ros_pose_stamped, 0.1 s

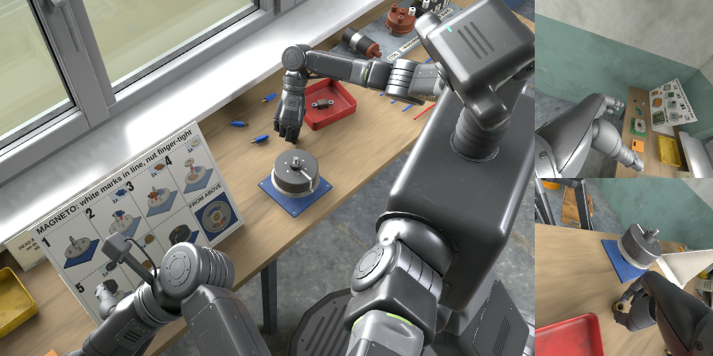R 437 -302 17, 0 0 -100, -30 95 0, 7, tips 15 29 125, 16 59 126, 7 44 74, -10 41 66, -21 39 59. L 376 479 462, 76 -1 -65, 11 -98 14, 96, tips 15 12 123, 21 -106 124, 4 -106 125, -13 -107 122, -28 -104 102. Base. Camera -7 601 1237, 30 -50 -81, -87 -49 -2
right_pose: {position: {x: 0.4370, y: -0.3021, z: 0.0170}, orientation: {x: -0.154, y: 0.988, z: 0.001, w: 0.002}}
right_gripper: {position: 0.0071}
right_thumb: {thumb_x: 0.0148, thumb_y: 0.0294, thumb_z: 0.1249}
right_index: {index_x: 0.0156, index_y: 0.0591, index_z: 0.1262}
right_middle: {middle_x: 0.0065, middle_y: 0.0438, middle_z: 0.0737}
right_ring: {ring_x: -0.0099, ring_y: 0.0406, ring_z: 0.0657}
right_little: {little_x: -0.0210, little_y: 0.0395, little_z: 0.0591}
left_pose: {position: {x: 0.3764, y: 0.4791, z: 0.4617}, orientation: {x: 0.905, y: 0.082, z: 0.415, w: 0.041}}
left_gripper: {position: 0.0960}
left_thumb: {thumb_x: 0.0150, thumb_y: 0.0120, thumb_z: 0.1231}
left_index: {index_x: 0.0211, index_y: -0.1056, index_z: 0.1242}
left_middle: {middle_x: 0.0039, middle_y: -0.1062, middle_z: 0.1253}
left_ring: {ring_x: -0.0126, ring_y: -0.1069, ring_z: 0.1215}
left_little: {little_x: -0.0282, little_y: -0.1044, little_z: 0.1022}
base: {forward: 0.0000, left: 0.0000, turn_left: 0.000}

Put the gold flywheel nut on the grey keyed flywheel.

right_pose: {position: {x: 0.4369, y: -0.3023, z: 0.0165}, orientation: {x: -0.154, y: 0.988, z: 0.001, w: 0.002}}
right_gripper: {position: 0.0000}
right_thumb: {thumb_x: 0.0168, thumb_y: 0.0484, thumb_z: 0.1189}
right_index: {index_x: 0.0186, index_y: 0.0421, index_z: 0.1192}
right_middle: {middle_x: 0.0065, middle_y: 0.0437, middle_z: 0.0710}
right_ring: {ring_x: -0.0099, ring_y: 0.0406, ring_z: 0.0630}
right_little: {little_x: -0.0210, little_y: 0.0395, little_z: 0.0562}
left_pose: {position: {x: 0.3765, y: 0.4789, z: 0.4618}, orientation: {x: 0.905, y: 0.082, z: 0.415, w: 0.041}}
base: {forward: 0.0000, left: 0.0001, turn_left: 0.000}
